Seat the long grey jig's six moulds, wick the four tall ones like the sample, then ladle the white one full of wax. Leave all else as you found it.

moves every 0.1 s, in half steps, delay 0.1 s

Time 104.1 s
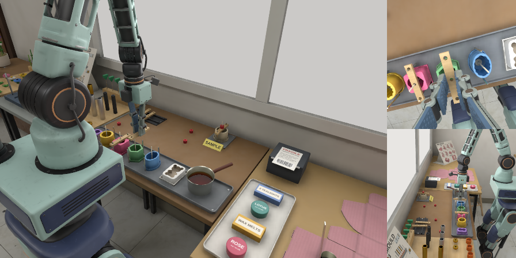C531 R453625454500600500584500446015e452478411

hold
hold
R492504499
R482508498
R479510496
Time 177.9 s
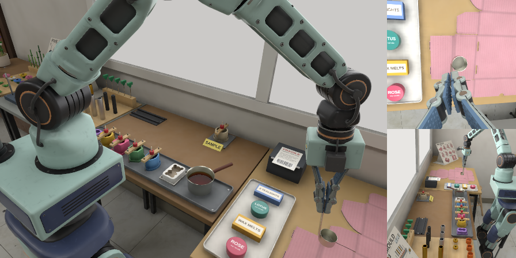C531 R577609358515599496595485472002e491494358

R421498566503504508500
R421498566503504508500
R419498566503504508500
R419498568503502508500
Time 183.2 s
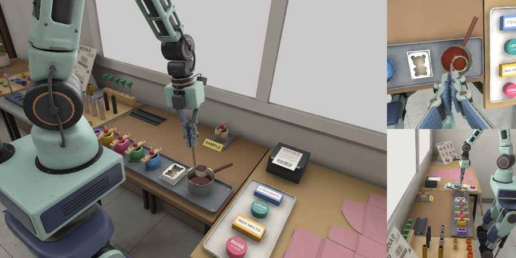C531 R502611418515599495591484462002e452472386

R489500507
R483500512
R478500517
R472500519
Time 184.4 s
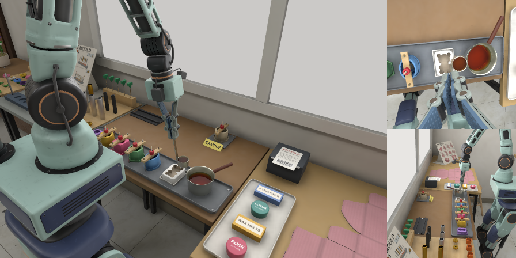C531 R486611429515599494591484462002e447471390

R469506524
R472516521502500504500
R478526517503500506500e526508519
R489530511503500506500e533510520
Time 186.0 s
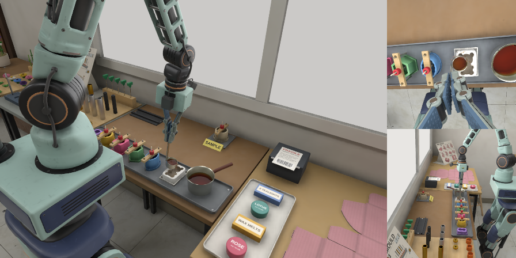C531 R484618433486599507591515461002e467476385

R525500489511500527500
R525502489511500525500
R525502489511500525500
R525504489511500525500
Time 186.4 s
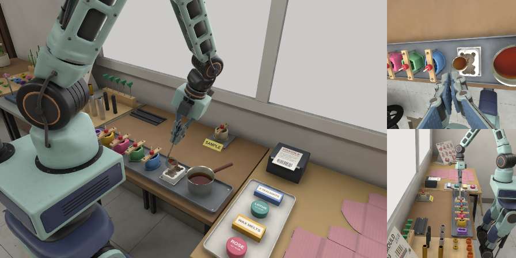C531 R490617431467593515586536464002e480483376

R525508489511500525500
R525510487511500525500
R525510489511500525500
R525510489511500525500e552564466
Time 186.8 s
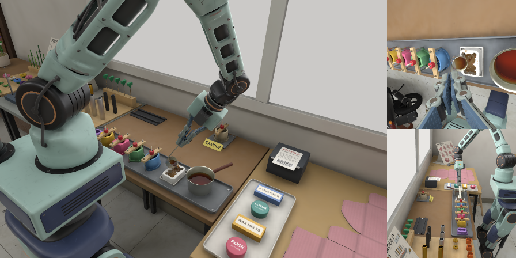C531 R495619428449583522577555467002e493494369

R523512489511500525500
R523514489511500525500
R521516491511500525500
R521518491511500525500
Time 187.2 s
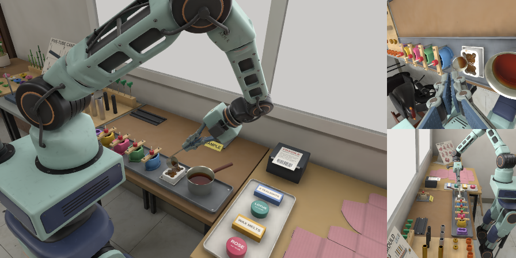C531 R501621426435570528565571473002e504508363

R521518491511500525500
R521520491511500525500
R519520492511500525500
R515520494509500523500
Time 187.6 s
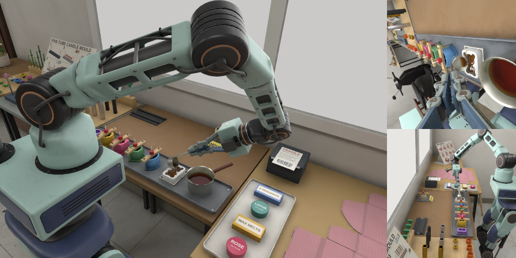C531 R506625424422553534549585480002e513525360

R511518495508500519500
R508512497505502511500
R506506497503502508500
hold
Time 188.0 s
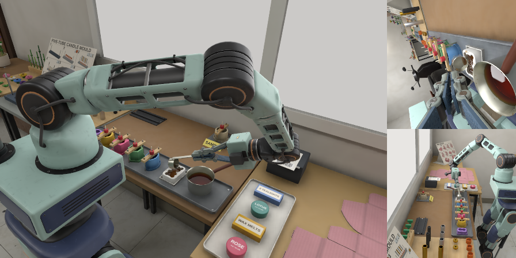C531 R508629423416539537536592485002e517540360

R500502500
hold
hold
hold
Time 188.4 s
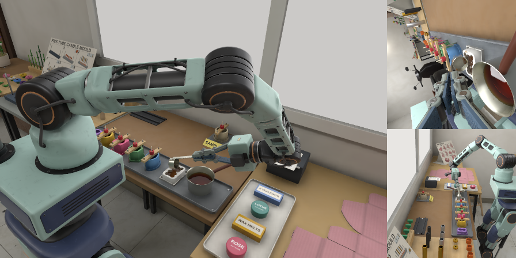C531 R509629423415538537535592485002e517541360

hold
hold
hold
R498494500497500494500
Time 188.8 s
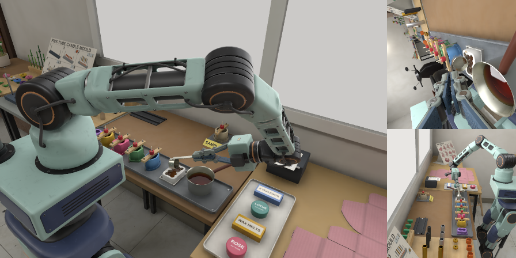C531 R509629423415538537535592485002e517541360

R492488503495500489500
R487480506492500483500
R483474508491500477500
R483472508489500471500
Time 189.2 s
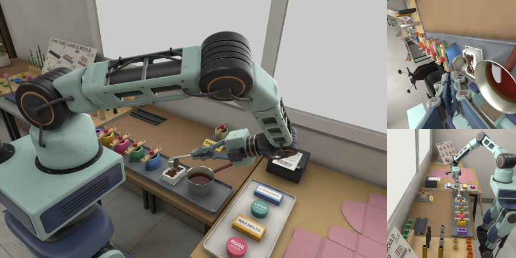C531 R507627423419546536542589482002e515532360

R481472506487498471500
R482472504487498473500
R486472502489500473500
R495470495489500473500
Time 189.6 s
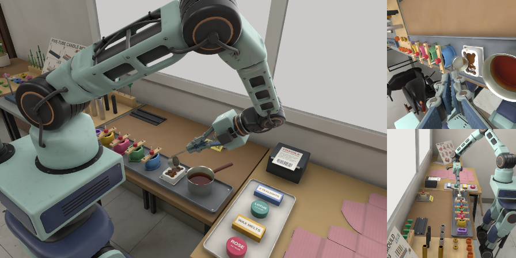C531 R503621425431566530560575474002e506512362

R505468489489500471500
R511468487487500471500
R512468484487500473500
R512470482489500473500
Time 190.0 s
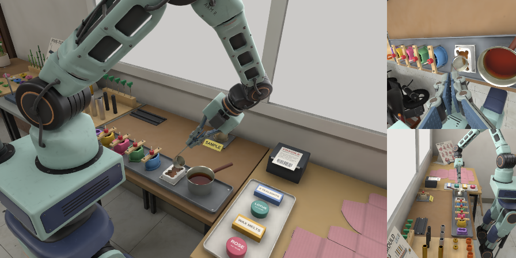C531 R503614423447582524575558468002e493495365

R514472480489498473500
R514476480487498473500
R514484482487500471500
R512494484489500473500
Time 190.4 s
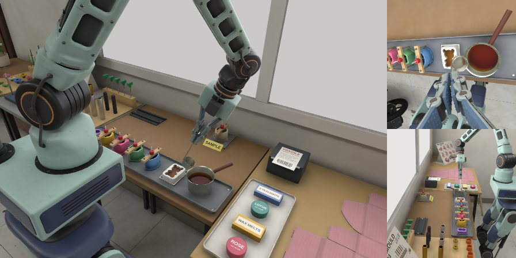C531 R506608419465593515585538464002e479483369

R510504485489500475500
R511532487490500481500e491494511
R507558491492500487500e523510507
R505566495497500492500
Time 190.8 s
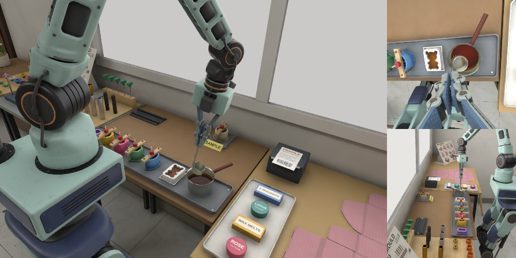C531 R509610415483598508591518462002e472478373

R502556498
R500538500
R500522500
R500510500
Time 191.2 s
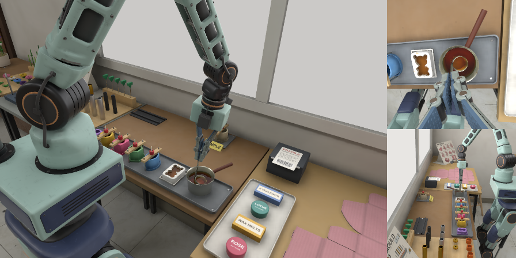C531 R509622415486599507591515462002e479483374

hold
hold
R500500500
R500492500
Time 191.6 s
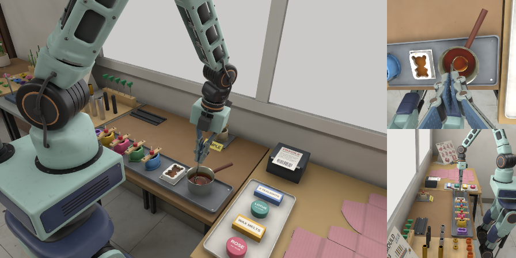C531 R509623415487599506591515462002e480483375

R500486500
R500482500
R500484500
R500490500
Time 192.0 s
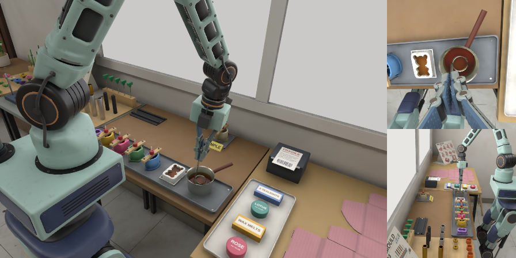C531 R509620415487599507591515461002e478482374

hold
hold
hold
hold
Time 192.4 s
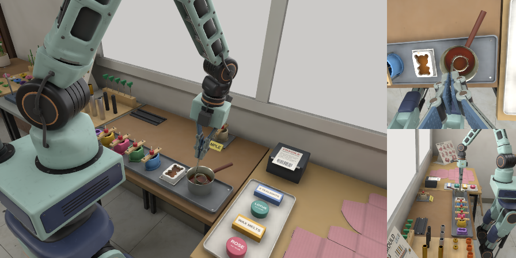C531 R509620415487599507591515462002e477481374

hold
R496500500500500496500
R492498503497500492500
R489498505495500489500
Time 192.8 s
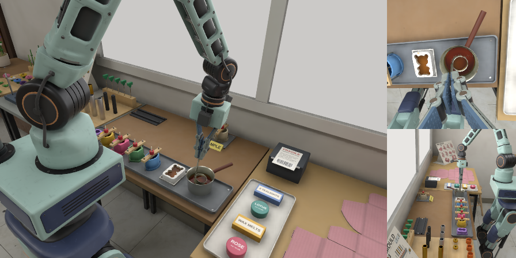C531 R509620415487599506591514461002e477481374

R489498505492500485500
R487498506492500485500
R487496506492500485500
R487494506494500485500
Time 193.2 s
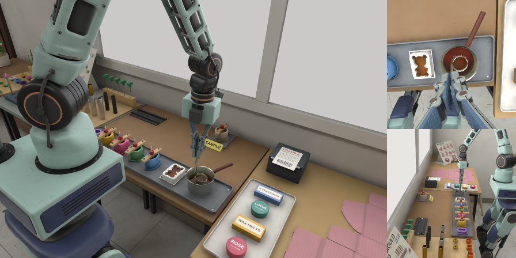C531 R506619416498600502592503461002e470478380

R487488506494500485500
R487476506494500485500
R489468507494500487500
R490470503495500491500
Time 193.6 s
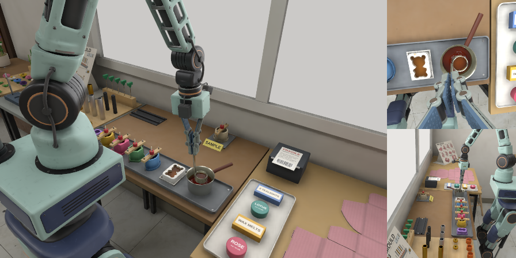C531 R503616418510599497592490461002e461474384

R494478503495500493500
R496488502
hold
hold
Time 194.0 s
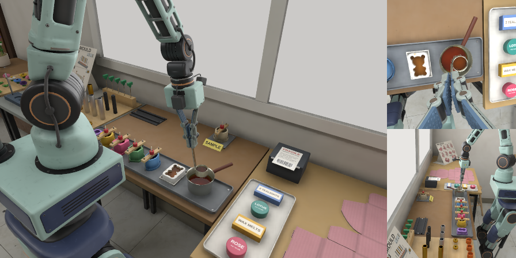C531 R502612418516599494591483462002e454472385

hold
hold
hold
R496500502
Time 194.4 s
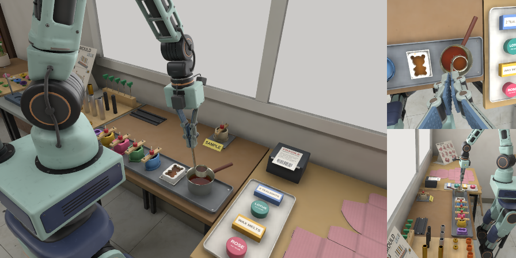C531 R502612418515599494591484462002e454472385

R491500507
R483500512
R478500515
R472500519
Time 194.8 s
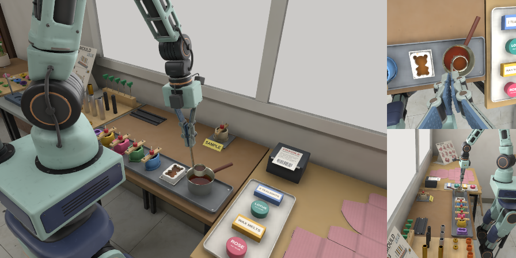C531 R500612420515599494591484462002e453472385

R469500524
R469500524
R467500524
R467500524502500502500
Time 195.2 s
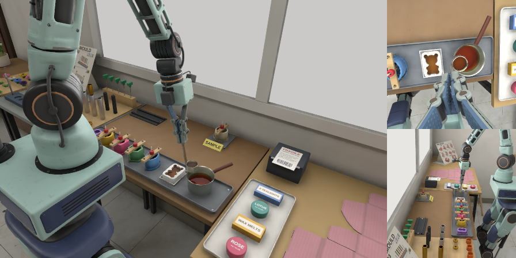C531 R493612424516599494591483462002e451471387

R467500524
R467500524
R465500524
R467502524
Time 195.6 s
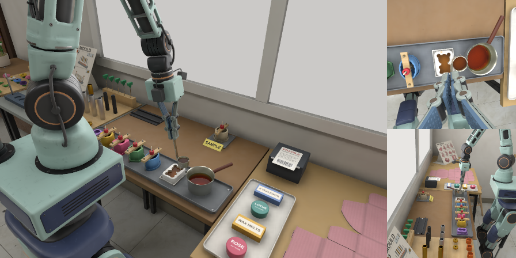C531 R486612429515599495591484462002e449471388

R469506524
R473516523502500504500
R478524519503500506500
R489528511503500506500
